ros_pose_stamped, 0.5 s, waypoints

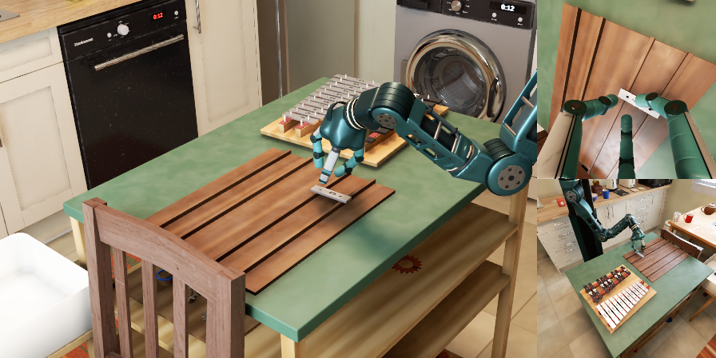R 321 415 73, 35 16 -92, -87 -31 -39, 30, tips 0 -23 153, 20 12 153, -20 12 153. Base. Camera -891 1003 802, 82 -31 -48, -38 -92 -5
pose: {position: {x: 0.3211, y: 0.4146, z: 0.0730}, orientation: {x: -0.803, y: 0.563, z: -0.098, w: 0.171}}
gripper: {position: 0.0302}
thumb: {thumb_x: 0.0000, thumb_y: -0.0233, thumb_z: 0.1525}
index: {index_x: 0.0204, index_y: 0.0118, index_z: 0.1526}
middle: {middle_x: -0.0202, middle_y: 0.0117, middle_z: 0.1527}
base: {forward: 0.0000, left: 0.0000, turn_left: 0.000}

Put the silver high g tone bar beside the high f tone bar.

pose: {position: {x: 0.3149, y: 0.4146, z: 0.0584}, orientation: {x: -0.812, y: 0.552, z: -0.107, w: 0.159}}
gripper: {position: 0.0309}
thumb: {thumb_x: 0.0000, thumb_y: -0.0238, thumb_z: 0.1529}
index: {index_x: 0.0207, index_y: 0.0118, index_z: 0.1527}
middle: {middle_x: -0.0199, middle_y: 0.0121, middle_z: 0.1527}
